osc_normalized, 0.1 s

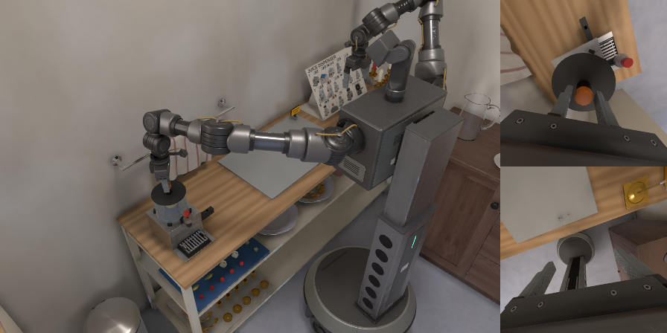R 373 -200 1175, 0 0 -100, 0 -100 0, 110. L 496 689 1008, 0 0 -100, -85 52 0, 41. Base. Camera -619 1095 2094, 61 -44 -66, -61 -79 -4

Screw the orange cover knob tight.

[0.000, 0.000, 0.000, 0.000, 0.000, 0.000, -1.00, -0.002, 0.003, -0.003, 0.000, 0.000, 0.000, 0.99, 0.000, 0.000, 0.000]
